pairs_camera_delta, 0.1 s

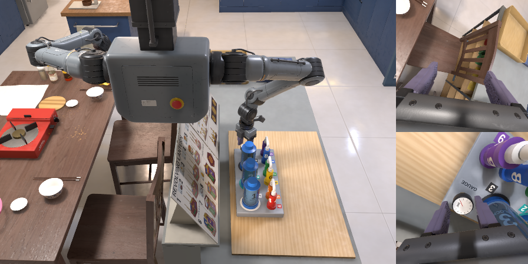R 230 66 1771, 3 76 65, 63 50 -60, 50. L -408 -362 1937, 27 29 92, 91 -38 -14, 94. Base. Camera 1304, -2 -76 -65

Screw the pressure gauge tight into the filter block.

R: position x=+0 y=+1 z=-1 rotation rx=-0.6 ry=-19.7 rz=-16.9 | L: position x=+0 y=+1 z=+0 | base forward=+0 left=+0 turn_left=+0.0
